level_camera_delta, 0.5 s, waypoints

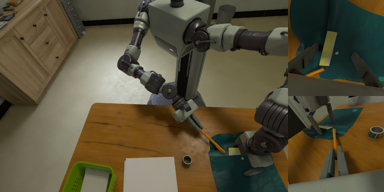R 179 669 287, 57 44 -70, -78 0 -63, 9. L 318 686 174, 0 100 0, 2 0 -100, 103. Camera 1450, -9 79 60, 99 12 0

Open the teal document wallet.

R500514500500500500492 L501505502503500500501
